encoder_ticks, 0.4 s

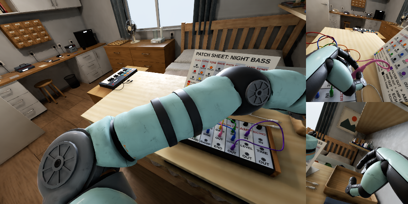R joints 35 70 -1 122 77 -55 62, 545 -241 1097, 44 52 -73, 84 5 55, 13, tips 14 22 91, 14 57 91, 5 37 62. L joints 121 5 -127 46 -131 128 -33, 640 93 999, 69 44 -58, 54 -84 0, 1, tips 15 -29 90, 16 -46 92, 6 -38 53. Torso joints 199. Base. Head 50 34. Camera 146 65 1329, 43 64 -64, 75 -64 -14
2448,2847,2039,3440,2919,1426,2755,13,14,22,91,14,57,91,5,37,62,3419,2110,601,2568,552,3509,1674,1,15,-29,90,16,-46,92,6,-38,53,199,0,0,2048,2615,2430

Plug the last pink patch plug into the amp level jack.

2447,2843,2036,3439,2916,1428,2753,13,14,22,90,14,57,91,5,37,62,3413,2066,648,2681,437,3635,1782,0,17,-46,79,20,-30,79,6,-38,53,201,0,0,2048,2614,2430
